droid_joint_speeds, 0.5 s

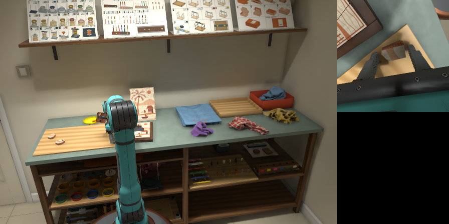R joints -47 -12 125 0 67 -56, 360 323 32, 0 0 -100, -97 -23 0, 63. Base. Camera -784 -725 905, 79 45 -42, 48 -88 -3

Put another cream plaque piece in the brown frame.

[0.00, -0.02, -0.06, 0.00, 0.08, 0.03, 0.62, 0.000, 0.000, 0.000]
